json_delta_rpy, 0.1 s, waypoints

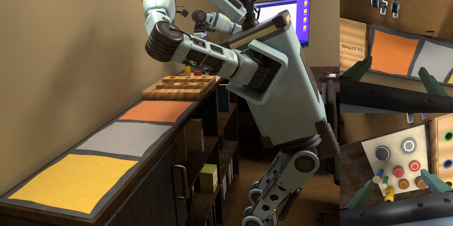R 430 -421 138, -1 0 -100, 0 100 0, 110. L 384 198 259, 0 0 -100, 0 100 0, 110. Base. Camera -106 1345 429, 38 -86 -33, -92 -37 -10

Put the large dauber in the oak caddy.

{"right": {"position": {"x": 2.6, "y": -9.2, "z": -5.3}, "rotation": {"roll": -0.2, "pitch": -0.6, "yaw": 0.0}, "grip": 0.78}, "left": {"position": {"x": -0.5, "y": 0.2, "z": 0.7}, "rotation": {"roll": -0.3, "pitch": 0.1, "yaw": 0.1}}, "base": {"forward": -0.2, "left": 0.0, "turn_left": 0.0}}
